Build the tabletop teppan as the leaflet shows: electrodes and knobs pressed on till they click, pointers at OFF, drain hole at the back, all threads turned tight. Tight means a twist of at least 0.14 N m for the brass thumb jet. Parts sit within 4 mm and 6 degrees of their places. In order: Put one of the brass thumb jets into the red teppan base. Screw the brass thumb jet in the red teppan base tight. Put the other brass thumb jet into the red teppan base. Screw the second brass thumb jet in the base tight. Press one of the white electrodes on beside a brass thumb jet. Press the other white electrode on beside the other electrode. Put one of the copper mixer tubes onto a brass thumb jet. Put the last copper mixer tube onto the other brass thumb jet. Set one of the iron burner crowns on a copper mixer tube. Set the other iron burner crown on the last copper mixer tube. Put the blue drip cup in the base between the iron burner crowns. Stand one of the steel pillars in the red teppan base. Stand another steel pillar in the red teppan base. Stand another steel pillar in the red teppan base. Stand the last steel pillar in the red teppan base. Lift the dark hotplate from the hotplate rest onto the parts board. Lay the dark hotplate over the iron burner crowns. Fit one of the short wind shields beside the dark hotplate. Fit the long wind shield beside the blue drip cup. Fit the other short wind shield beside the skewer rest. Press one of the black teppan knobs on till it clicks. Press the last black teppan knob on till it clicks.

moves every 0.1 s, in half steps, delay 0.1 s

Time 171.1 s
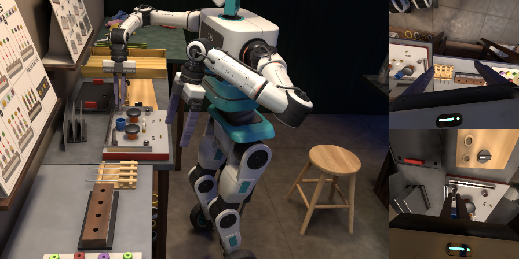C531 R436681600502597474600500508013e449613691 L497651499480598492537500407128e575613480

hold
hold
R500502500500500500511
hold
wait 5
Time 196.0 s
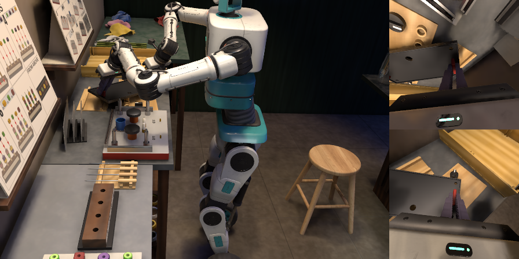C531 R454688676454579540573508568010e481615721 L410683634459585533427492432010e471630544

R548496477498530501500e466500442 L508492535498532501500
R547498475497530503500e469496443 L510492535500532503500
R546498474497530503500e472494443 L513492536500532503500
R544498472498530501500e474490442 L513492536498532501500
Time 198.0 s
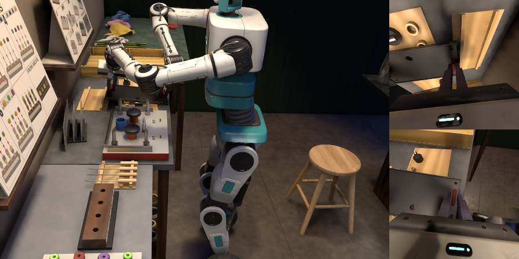C531 R476694663479580556598513518026e468607689 L417688652480586548402487483010e470631556

R507454502e503450500 L506446501
R507452505497500500500e508442504 L507450497
R501468517494500499500e511454530 L511470481497500500500
R493486533490498498500 L514488463496498498500
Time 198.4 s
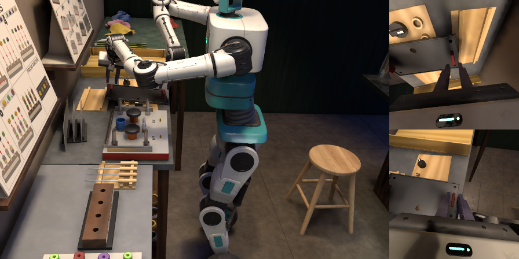C531 R477685665479581554597513518026e470596691 L419677650480586547402487483026e469626553

R485494545488498497500 L519496454496498498500
R478492549485498497500 L527496450494500499500
R468488549483498498500 L538496449494500499500
R458488549482498497500e561496608 L551498449493500498500
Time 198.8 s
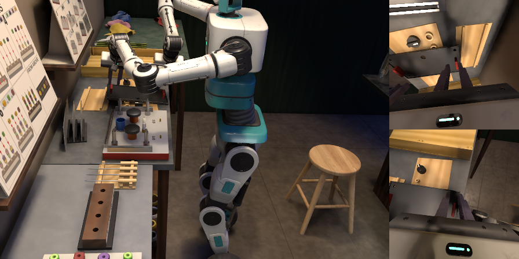C531 R472683675480588544597513518026e478592713 L425676640479587544403486482026e470626542

R444488545482498497500e565504600 L563500454495500497500
R433486538480498498500e561502576 L571502461493500498500
R423484526479496496500 L581506470492500496500
R416484516479496496500 L589508483492500496500
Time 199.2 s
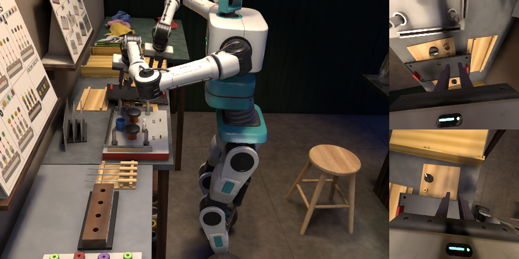C531 R458680683483594529598512518026e491593731 L441676631480590540403487482026e473626532

R408486504479496496500 L592510496493500498500
R408488491479496496500 L592512509493500498500e496500514
R413488475479496499500 L588514524492500496500e488498533
R417490461479498499500 L582514535492500496500
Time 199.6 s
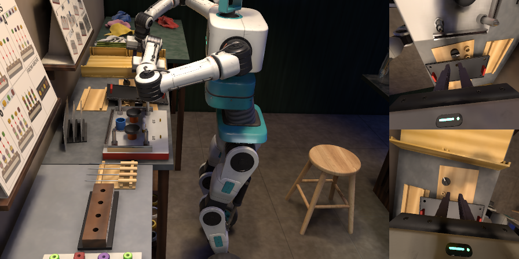C531 R436677681486598511598512518026e491594732 L463679634481592534402487482026e472626535

R426494452478498498500 L573516546493500498500
R434498443479496496500 L561518554493498498500
R447500437480496498500e467508462 L548516559
R460500434482498499500 L538514560496500498500
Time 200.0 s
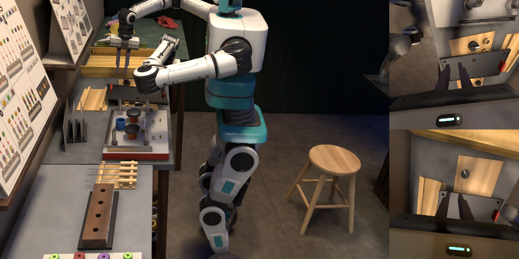C531 R423677670489599496598512518026e483597724 L474682644482594530403487482026e470628551

R471502436482498499500 L525512557494500499500
R481504438483498498500 L514510556494500499500
R489504445486498498500 L504508550496500498500
R495504453489498499500 L500508541
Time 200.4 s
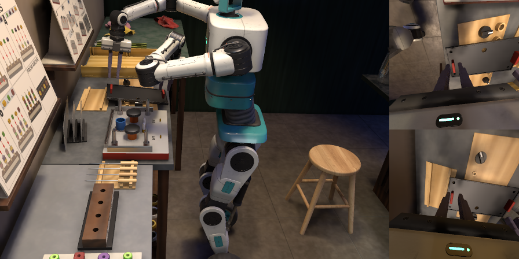C531 R418677656490598484598513518026e479600718 L478685656483595526402487482026e470629567

R500502472492500499500 L499504524500500500500
L499500508
L500500500500500500500
L500500500
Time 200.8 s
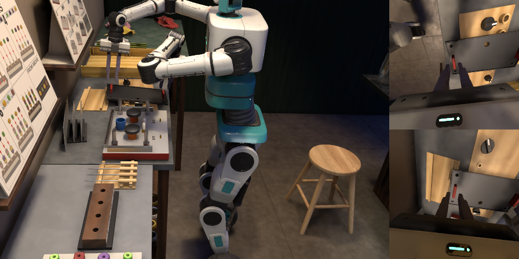C531 R418677652491598480598513518026e478601717 L478686659483595525402487482026e471629570

hold
R500504500 L500502500
R500514500 L498512501500502500500
R497526500e494506492 L497524505
R496534495 L495532509
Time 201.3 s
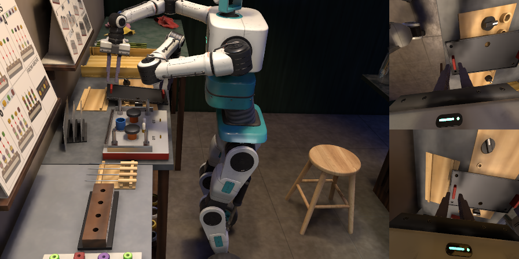C531 R418681652491598481598512518026e478602716 L477688660483595525402487483026e471630570

R497538493 L495536509499500498500
R498538494 L493536508
R498530494 L495530509
R497516497 L497516505
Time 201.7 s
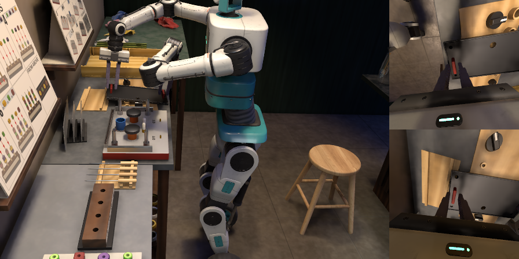C531 R417688651491598480598513518026e477606714 L476696662484596525402488483026e472633572

hold
hold
R500500500500500500474 L500500500501500502474
hold
hold
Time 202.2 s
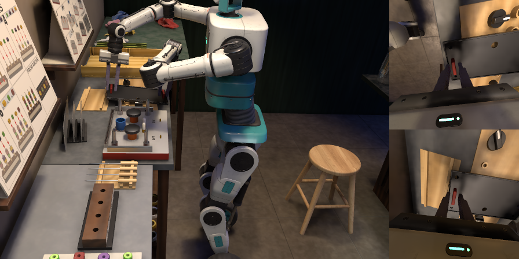C531 R417689651491598481598513518026e476606714 L476696662483595525402487483026e472634571

hold
hold
hold
hold
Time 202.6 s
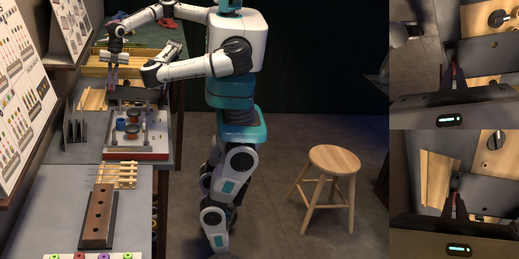C531 R417689651491598481598513517010e476606714 L476696662483595525402487483010e472634571

hold
R505476503500502500500 L506478498499504498500
R509450508500508500500 L512452493499508498500
R514426517500518500500e519454523 L518426481499518498500
R519416523500528497500 L524414463499528498500e482454468
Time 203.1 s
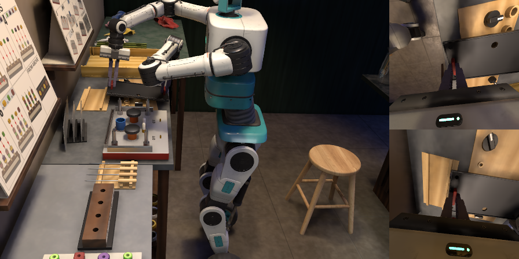C531 R419680653490598481599512510010e479601718 L479687660486596526401488490010e471630570

R516424513499532498500 L517422445499532498500
R511442501497532497500 L510438430497534497500
R510460490497532497500 L503452418497534497500
R509466482497532497500 L497460413497534497500
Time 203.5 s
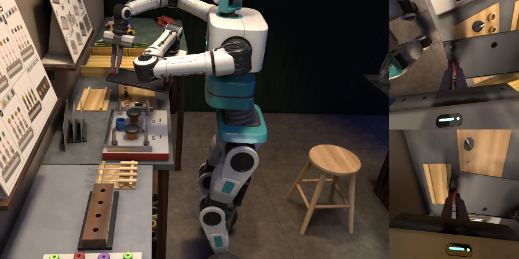C531 R422667654487598483598511484010e482594720 L481673645494596527402490516010e468622556

R511470476497532497500 L493466408499534498500
R513474472497532497500 L490470405499534498500
R516478469497532497500 L489472404497534497500
R518482468497530497500 L486476403497532497500
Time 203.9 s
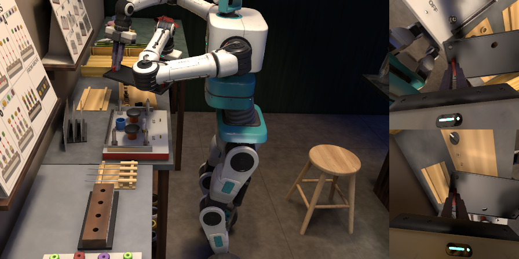C531 R424662648484598486591509459010e481590717 L480667625503597526409492541010e471620535

R520486464497530497500 L484482403499532498500
R523492461497532497500 L480486401497534497500
R525496457497532497500e492482473 L478490399497534497500
R525500454496530498500e489482468 L477492401497532497500
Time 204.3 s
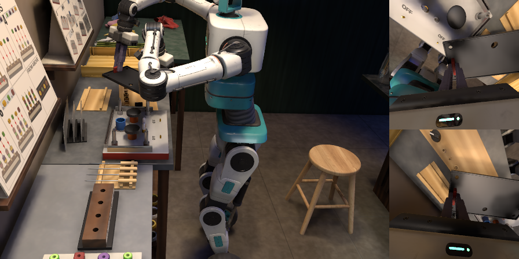C531 R428661640483598489577507436010e479586711 L476664603511597523423494564010e480620516

R527502450496530498500e488488466 L475496402497532497500
R528502449496530498500e488488463 L474496403497532497500
R530502448496530498500e488486456 L470496406499532498500
R533502445496530498500e489488458 L469498407499532498500
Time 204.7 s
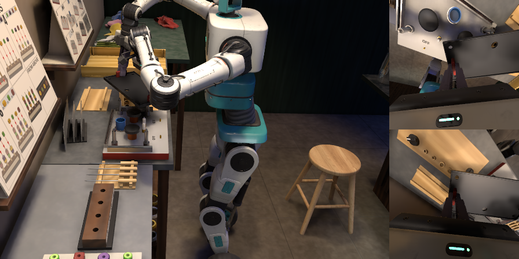C531 R434662630482598493558505419010e476583703 L471664581518597518442496581010e489619504

R535504444496530498500e489490455 L469498410497532497500
R535504441495530497500e489490448 L469496410497532497500e523480474
R535502438496530498500e491490443 L467496414497532497500e521472478
R537502437496530498500e492492439 L465498415499532498500e515472483
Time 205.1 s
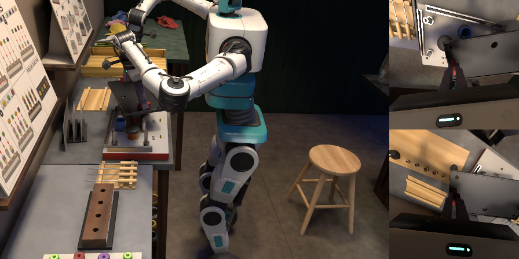C531 R441663618482598496535503406010e474581691 L464664561524596511465498594010e495616498

R537502434496530498500e496492437 L465498418499532498500e511468488
R535504436496528498500e497496438 L467498424497530497500e507468492
R529508446496522498500e499500447 L472504440497524500500e503482497
R521512460497514500500 L479510458497516500500e498496501
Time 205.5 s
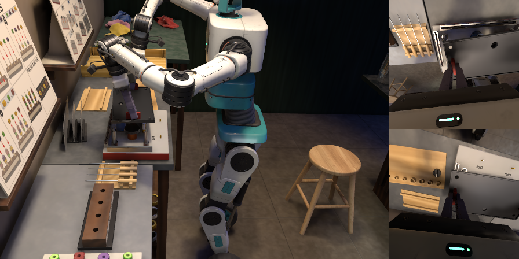C531 R448665605483598499512501401010e473580677 L457665545527596504488499599010e497611496

R512508477497506500500 L487506477499508498500e498500501
L494500492500502500500
hold
hold
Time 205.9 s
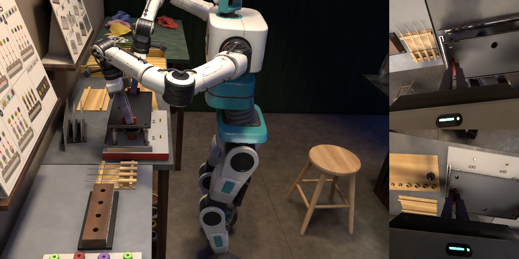C531 R449667602483599499508500400010e473580674 L456666541527596502492500600010e497611495

R499500498 L500502503500496500500
R497506500500492500500 L501508504500494500500
R497512500 L501514504
R502518499 L500518503
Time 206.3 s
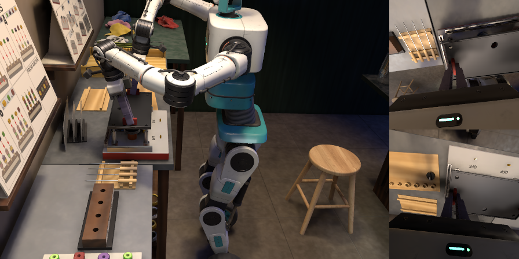C531 R449669602483599499509501400010e473581674 L456669542528596503490500600010e498612495

R503520497 L500520503
R502518499 L500518503
R502510499 L498510501
L498502501
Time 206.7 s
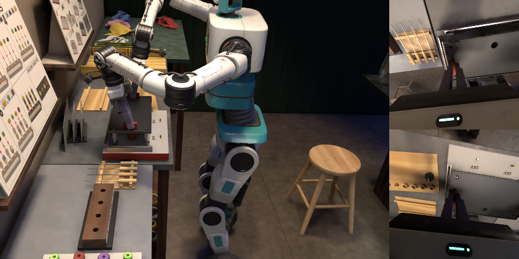C531 R449673602483599499509500400010e472583674 L456672542528596503490500600010e498613495

hold
hold
R500496500500500500500 L500498500500500500500
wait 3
R500500500500500500516 L500500500500500500516
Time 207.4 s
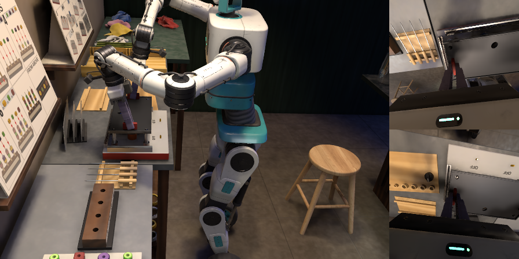C531 R449672602483599499509500400010e472583674 L456672542527596503490500600010e498613495

hold
hold
hold
hold
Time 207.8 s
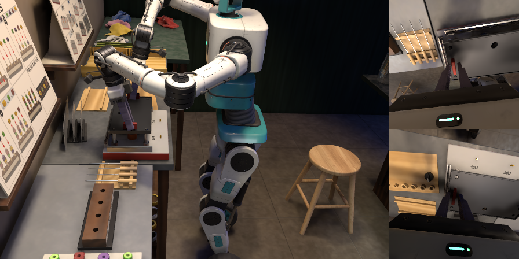C531 R449672602483598499509500400026e472583674 L456672542527596503491500600026e498613495

hold
R500492500500498500500 L500492500
R500466500500496500500 L500470503500498500500
R502444509 L492450506502490499500
R503434533 L477442513508470494500e486478508
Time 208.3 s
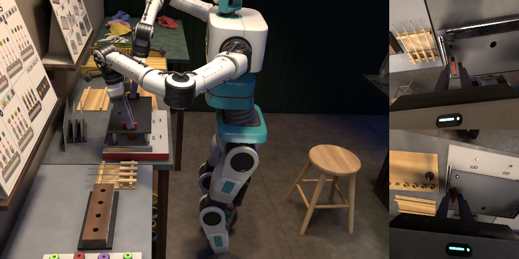C531 R449666603483598498511500401026e473580676 L456666542528596504487500599026e497611496

R505440557500502500500e507480528 L461448521515450490487e484472513
R505456580e521470581 L449468529518434488500e484484513
R508474596498502501500e528472596 L440488530522426485500e488502510
R510484602498504501500e530486599 L437498533522426485500e491512508
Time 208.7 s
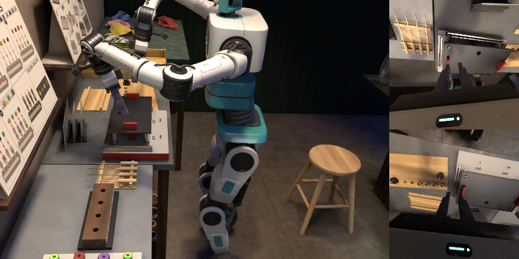C531 R450656617482598498510500400026e477574693 L447659547529592527449491586016e494608498

R509492601500504500500e531498596 L434504533520426487500e497516503
R507496602502504499500e535504592 L431508529520424487500e503518497
R509496603e543508589 L429510529522424485500e506518495
R509496603503504500500e550512591 L423512531522424485500
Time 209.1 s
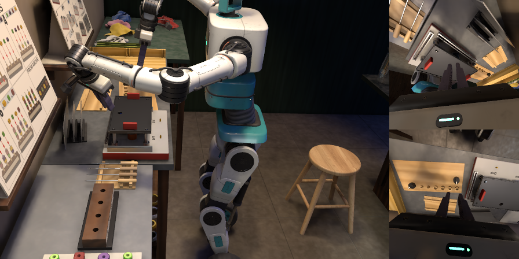C531 R452654639481598498507499400026e486575714 L432660554516582554410490542013e494612499

R509496603e553516585 L418518535520426487500
R507496602501504502500e559522580 L412524537518432488500
R509496601e564526574 L415530538515444490500
R509496603e569530570 L435530534509466495500
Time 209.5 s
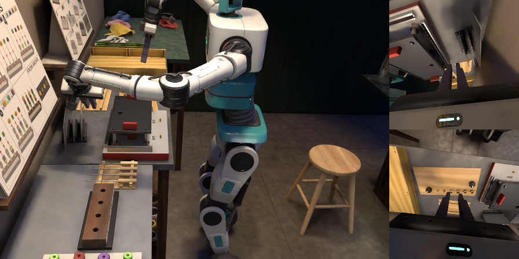C531 R454653662480598499505499400026e500580733 L413664562491573568401498488013e492616500

R509494603502504499500 L459524525504486499500
R509494601 L482512512
R509496601501504502500
R509496603
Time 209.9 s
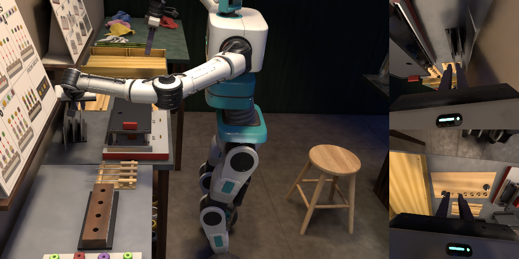C531 R456652685480598499503499400026e516589747 L405668566484571569403501477013e489618504

R510496595503504500500
R505496576 L500500500
R502498550503502500500
R500498523
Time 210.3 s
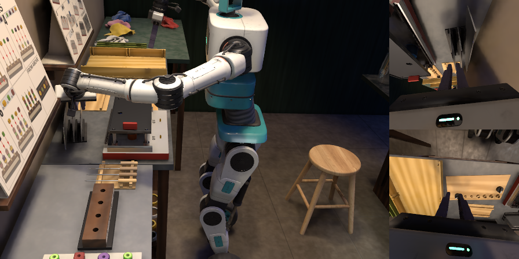C531 R458651704480598499501499400026e528598753 L405668566484571569403500478013e489618503

hold
R500500500
hold
L499504506
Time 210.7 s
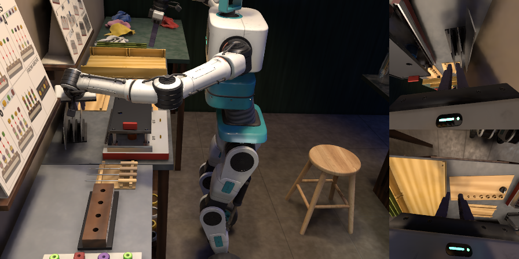C531 R458651705479598500500500400026e528598753 L405668566484571569403500478013e489618503

L497518518500498500500
L495530529
L495532532
L493530529
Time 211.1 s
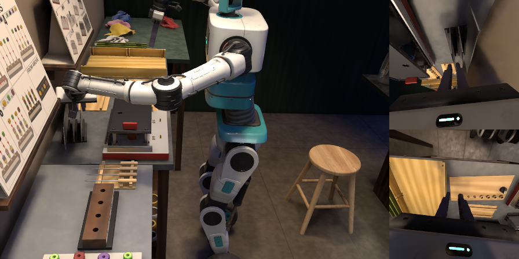C531 R458651705479598500500500400026e528598753 L405673570484571569403500477013e488621506

L494528525
L495520522
L499510511
hold
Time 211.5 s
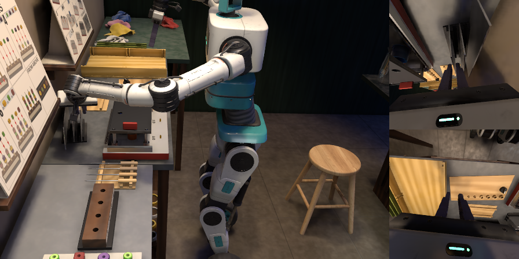C531 R458651705479598500500500400026e528598753 L403678576484571569403500477013e486623508

hold
L499500498500500500487
hold
hold
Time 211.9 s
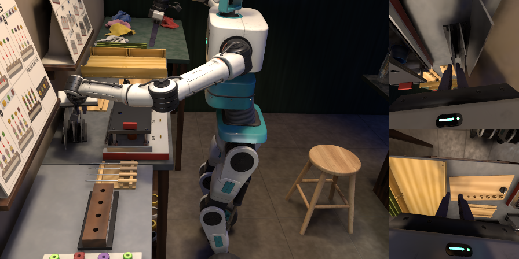C531 R458651705479598500500500400026e528598753 L403678575484571569403500477013e486623508

hold
L504500502500500500500
hold
hold
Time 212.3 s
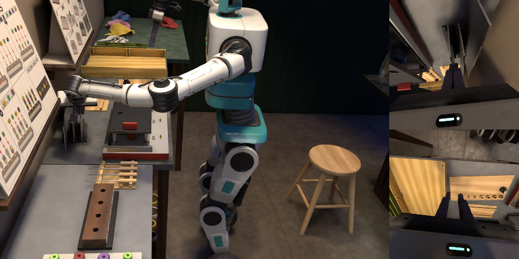C531 R458651705479598500500500400026e528598753 L403678575483571569403499476002e486623508

L512500503
L524498504
L531498503
L534500504
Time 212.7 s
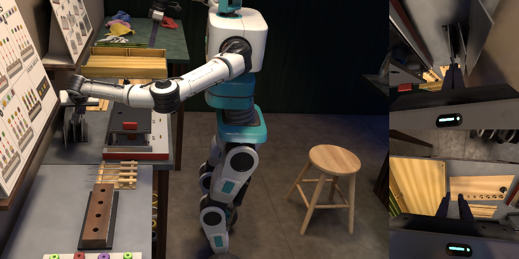C531 R458651705479598500500500400026e528598753 L406678576482571568403498476002e489623505

L531500503
L528498503
L520498502
hold
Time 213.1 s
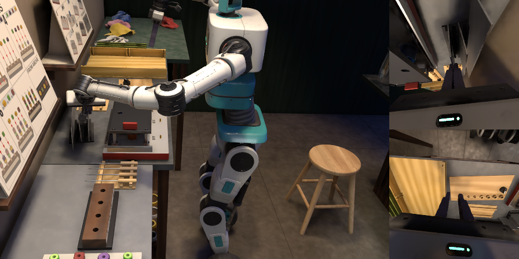C531 R458651705479598500500500400026e528598753 L411678576482571569403498476002e492623502

hold
hold
L503472500
L506442501e496468495
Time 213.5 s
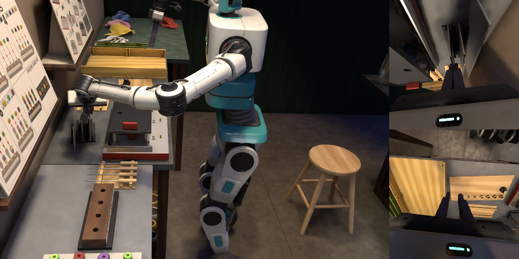C531 R458651705479598500500500400026e528598753 L411677576482571568403499476002e492622501

L517420505
L525414506500496500500
L533410512500488500500
L539414520499478498500
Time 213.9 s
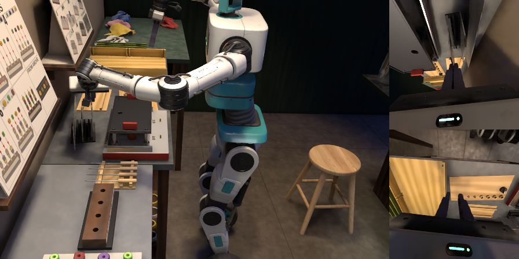C531 R458651705479598500500500400026e528598753 L415660577481571568403500474002e496613497

L542428533499464496500
L544444542499454496500
L542464546500450497500
L538482547501448494500e497462505
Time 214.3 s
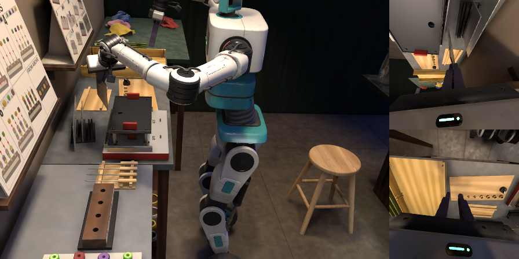C531 R458651705479598500500500400026e528598753 L424645585463573558415500447002e502605493

L536490545501448494500
L536490545501448494500e458476537
L538490544501446494500e439484554
L539488546499440496500
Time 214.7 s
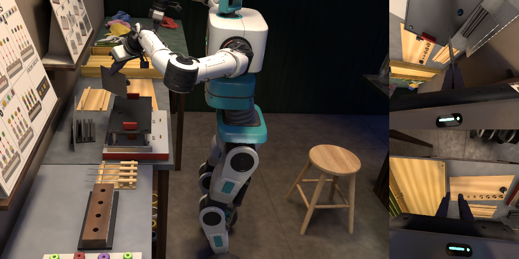C531 R458651705479598500500500400026e528598753 L433643595446574539443502418002e493599500

L544488549499434496500
L549506551499434496500e416446642
L548532546499438496500e432460652
L535562534500454497500e452496623
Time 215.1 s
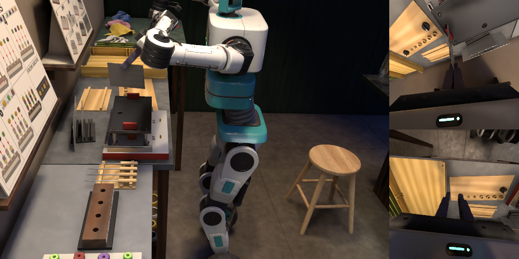C531 R458651705480598500500500400026e528598753 L443643606436576509488501401002e475589530

L522584521502472499500e469530579
L512582508502486499500e481540543
L505562503
L501534502
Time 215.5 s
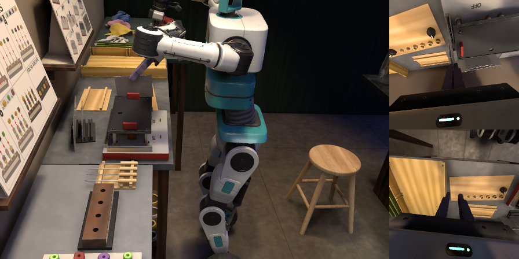C531 R458651705479598500500500400026e528598753 L447659610436577496508501400002e470596542

L502512499
hold
hold
L496506498499498498500
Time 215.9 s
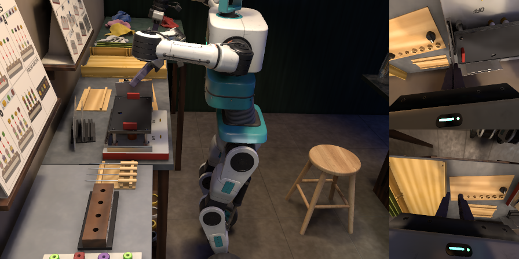C531 R458651705479598500500500400026e528598753 L447662610436577496508501400002e470597541

L495514497497496500500
L497522497497498500500
L499522498
L494516499
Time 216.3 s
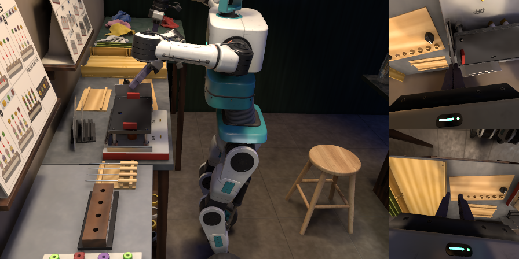C531 R458651705479598500500500400026e528598753 L446667609437577494509500400002e469599542

L492510499
L500510500499500508500
L510512502498500517500
L512514503498500514500
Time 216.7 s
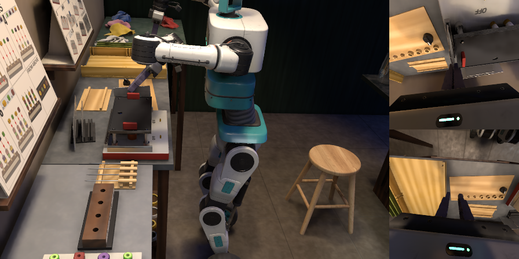C531 R458651705479598500500500400026e528598753 L446669609433574494509500400002e468602545

L508512501
hold
L500502500
hold
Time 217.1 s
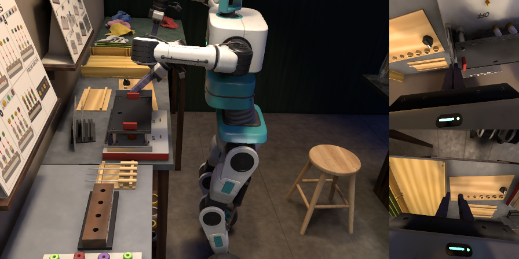C531 R458651705479598500500500400026e528598753 L447671609430571493509500400002e468603546

hold
L500502500500500500517
hold
hold
hold
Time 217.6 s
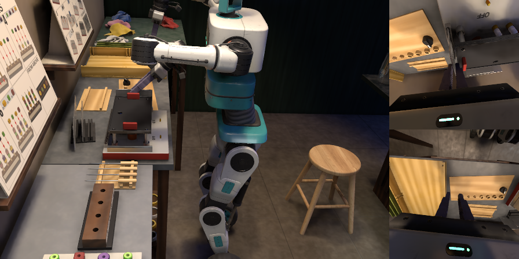C531 R458651705479598500500500400026e528598753 L447671609430571493509500400019e468603547

hold
hold
L500492500e500488497
Re503494500 L500476500e502478496
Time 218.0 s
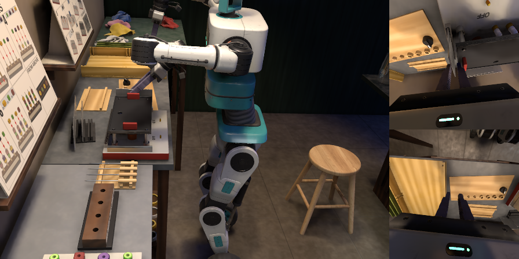C531 R458651705479598500500500400026e528598753 L447670609430571493509500400019e468602547

L500462500
L500460500
L494466487509492492500
L482472465528478480500
